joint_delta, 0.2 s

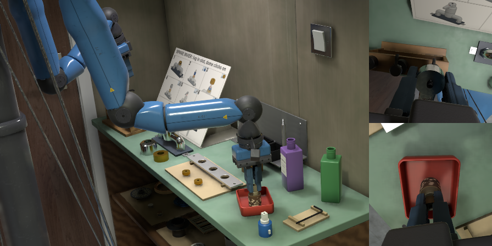R joints 35 7 84 0 -91 -105, 409 -447 63, 1 -1 -100, 94 -34 1, 12. L joints 18 1 123 0 -110 -23, 443 332 237, 23 8 -97, -8 -99 -10, 38. Torso joints 785. Base. Camera -453 -1584 801, 47 81 -35, 84 -54 -10

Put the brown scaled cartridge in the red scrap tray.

R500500498500500500515 L500500500500499500490 B500500500
